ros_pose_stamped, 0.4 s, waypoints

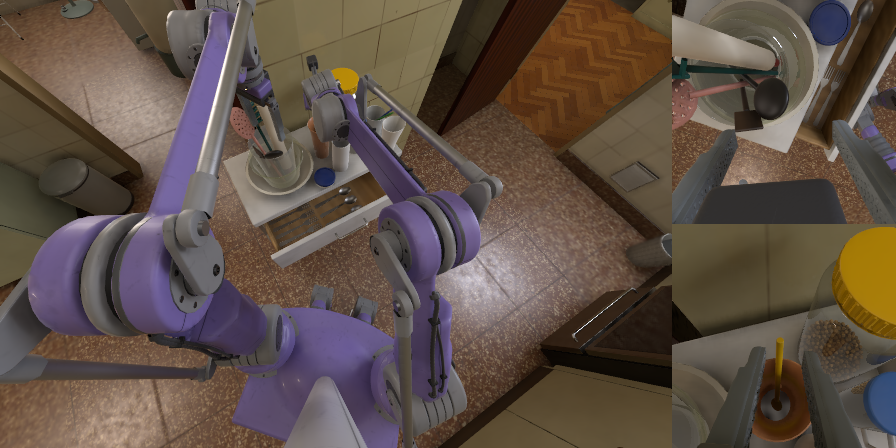R 605 239 371, 60 27 -75, 41 -91 0, 30. L 404 306 460, 1 0 -100, -31 -95 0, 80. Camera 14 15 931, 36 10 -93, 27 -96 0
right_pose: {position: {x: 0.6053, y: 0.2385, z: 0.3709}, orientation: {x: -0.916, y: -0.194, z: -0.344, w: 0.075}}
right_gripper: {position: 0.0304}
left_pose: {position: {x: 0.4042, y: 0.3060, z: 0.4604}, orientation: {x: 0.988, y: -0.155, z: 0.003, w: 0.000}}
left_gripper: {position: 0.0800}

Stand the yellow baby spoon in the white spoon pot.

right_pose: {position: {x: 0.6188, y: 0.2473, z: 0.3517}, orientation: {x: -0.911, y: -0.199, z: -0.356, w: 0.062}}
right_gripper: {position: 0.0236}
